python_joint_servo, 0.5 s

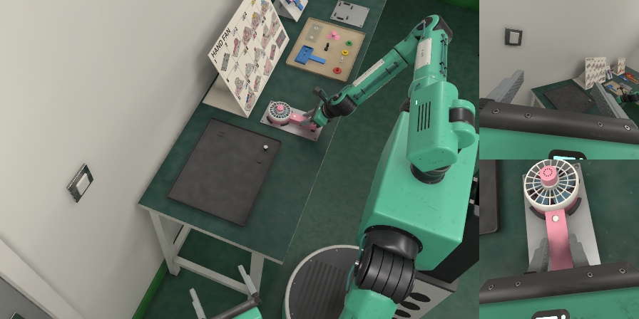R joints 45 86 -94 121 2 -36 -91, 437 -450 39, 63 -1 -78, -1 -100 0, 31. L joints 3 37 52 129 -74 80 -15, 417 417 476, 73 -68 -7, -67 -73 13, 110. Torso joints 716. Base. Camera 251 718 1526, 20 -50 -84, -92 -38 1
right.servo_j([0.781, 1.498, -1.647, 2.119, 0.038, -0.629, -1.593])
right.gripper.move(0.031)
left.servo_j([0.051, 0.639, 0.912, 2.260, -1.286, 1.399, -0.264])
left.gripper.move(0.110)
torso.move(0.716)
base.move(0.000, 0.000, 0.000)

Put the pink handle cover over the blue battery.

right.servo_j([0.770, 1.474, -1.649, 2.090, 0.024, -0.622, -1.579])
right.gripper.move(0.001)
left.servo_j([0.054, 0.642, 0.905, 2.258, -1.290, 1.395, -0.262])
